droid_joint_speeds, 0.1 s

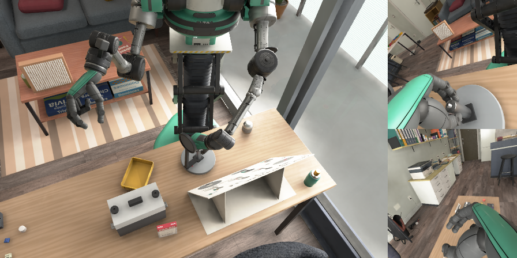R joints 47 13 6 102 -4 -90 70, 623 -348 496, 69 30 -66, 41 -91 1, 27, tips 15 26 125, 24 67 126, 7 68 126, -10 40 66, -21 39 59. L joints 64 4 -86 39 110 -76 -103, 461 -23 83, -2 -1 -100, 62 78 -1, 18, tips 15 -29 124, 24 -62 125, 6 -62 125, -10 -42 56, -22 -42 51. Torso joints 365. Base. Camera 1107 -125 1109, -59 7 -80, 5 100 4

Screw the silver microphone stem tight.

[0.00, 0.00, 0.00, -0.01, 0.00, 0.00, 0.00, 0.71, 0.000, 0.000, 0.000, 0.000, 0.000, 0.000, 0.000, 0.000, 0.000, 0.000, 0.000, 0.000, 0.000, 0.000, 0.000, -0.10, 0.56, 0.04, 0.94, -0.14, 0.73, 1.12, 0.96, -0.005, 0.055, 0.010, 0.005, -0.025, 0.005, 0.000, -0.025, 0.005, 0.000, 0.000, 0.000, 0.000, 0.000, 0.000, 0.000, 0.000, 0.000, 0.00]
